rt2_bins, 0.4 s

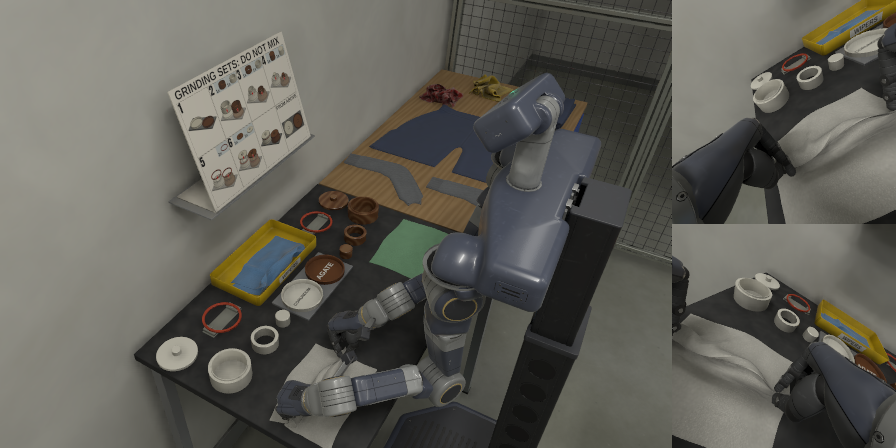R 333 202 42, 2 17 -98, 100 1 2, 0, tips 14 29 124, 18 43 123, 6 45 63, -10 43 56, -22 42 51. L 330 382 39, 2 -17 -99, -100 -1 -2, 0, tips 11 -51 118, 21 -29 115, 7 -45 62, -10 -43 56, -22 -42 51. Base. Camera -92 982 1170, 38 -68 -63, -87 -49 1

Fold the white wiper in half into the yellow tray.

0 128 128 130 128 128 128 255 128 128 128 128 128 128 128 128 128 128 128 128 128 128 128 128 128 130 128 128 128 255 126 150 138 124 105 142 128 127 125 127 127 126 128 127 126 128 128 128
